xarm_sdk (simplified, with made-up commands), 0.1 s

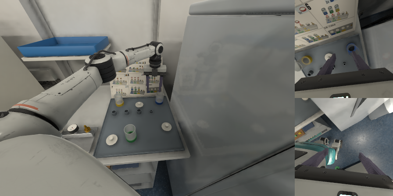R 161 -243 1179, 0 0 -100, 0 -100 0, 128. L 635 294 985, 0 0 -100, 46 -89 0, 68. Base. Head 31 40. Camera 142 44 1373, 65 40 -64, 52 -85 0
right.set_servo_cartesian([160.7, -243.2, 1179.1, -180.0, -0.1, -0.1])
right.set_gripper_position(850)
left.set_servo_cartesian([635.3, 294.5, 984.6, 179.8, 0.0, 27.4])
left.set_gripper_position(452)
base.move(0.0, 0.0, 0.0)
head.move(31.5, 40.1)

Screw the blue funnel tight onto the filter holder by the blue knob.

right.set_servo_cartesian([159.9, -243.7, 1179.1, -180.0, -0.1, -0.1])
left.set_servo_cartesian([635.8, 294.4, 984.6, 179.9, -0.1, 27.5])
base.move(5.9, 0.0, -3.3)
